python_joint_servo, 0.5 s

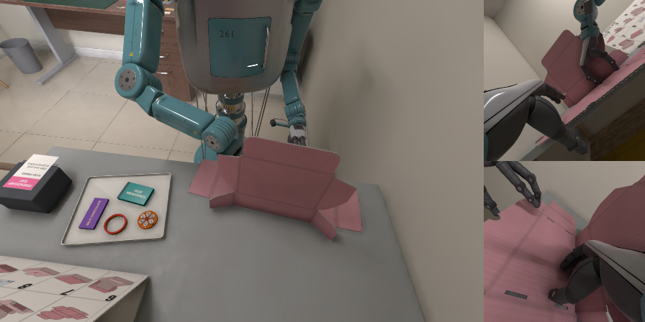R joints 55 18 -63 77 47 -53 1, 550 -31 757, -1 -1 -100, 67 74 -1, 48, tips 15 14 124, 21 75 125, 4 78 125. L joints -13 3 -9 101 -36 9 35, 459 140 753, 74 -19 -65, -63 16 -76, 93, tips 15 7 124, 21 -101 126, 4 -101 125. Torso joints 273. Base. Camera 886 -166 1333, -61 17 -77, 21 98 5
right.servo_j([0.956, 0.320, -1.092, 1.344, 0.825, -0.925, 0.022])
right.gripper.move(0.048)
right.move_thumb(0.015, 0.014, 0.124)
right.move_index(0.021, 0.075, 0.125)
right.move_middle(0.004, 0.078, 0.125)
left.servo_j([-0.225, 0.046, -0.150, 1.762, -0.629, 0.154, 0.605])
left.gripper.move(0.093)
left.move_thumb(0.015, 0.007, 0.124)
left.move_index(0.021, -0.101, 0.126)
left.move_middle(0.004, -0.101, 0.125)
torso.move(0.273)
base.move(0.000, 0.000, 0.000)

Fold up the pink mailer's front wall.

right.servo_j([0.954, 0.304, -1.105, 1.297, 0.829, -0.928, 0.007])
right.gripper.move(0.059)
right.move_thumb(0.016, 0.014, 0.124)
right.move_index(0.021, 0.090, 0.126)
right.move_middle(0.004, 0.087, 0.127)
left.servo_j([-0.152, 0.119, -0.254, 1.882, -0.601, -0.064, 0.635])
left.move_thumb(0.015, 0.007, 0.125)
torso.move(0.272)
